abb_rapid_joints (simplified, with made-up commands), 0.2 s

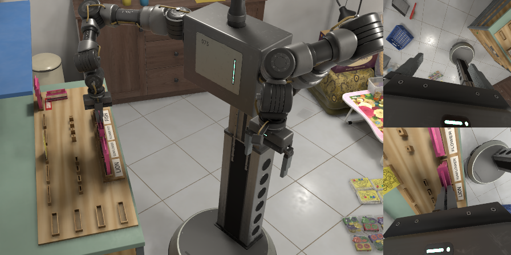R joints 82 69 -109 119 -69 -15 78, 365 -434 204, 0 0 -100, -87 49 0, 3. L joints -14 138 21 114 -67 42 138, 409 433 572, 0 0 -100, 0 -100 0, 110. Torso joints 925. Base. Camera 1228 952 1439, -56 -55 -62, -71 70 2
T_ROB_R: MoveAbsJ [82.1,68.8,-108.6,119.4,-68.6,-15.0,77.8], v10, fine, tool0;
T_ROB_R: g_MoveTo 2.8;
T_ROB_L: MoveAbsJ [-13.7,138.2,21.2,114.4,-67.4,41.7,138.4], v10, fine, tool0;
T_ROB_L: g_MoveTo 110.0;
Set_torso [924.6];
Set_base [0.0,0.0,0.0];

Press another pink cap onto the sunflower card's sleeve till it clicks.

T_ROB_R: MoveAbsJ [80.2,68.1,-109.7,117.8,-65.8,-16.4,76.3], v80, fine, tool0;
T_ROB_R: g_MoveTo 0.0;
T_ROB_L: MoveAbsJ [-13.6,138.2,21.1,114.5,-67.4,41.7,138.4], v10, fine, tool0;
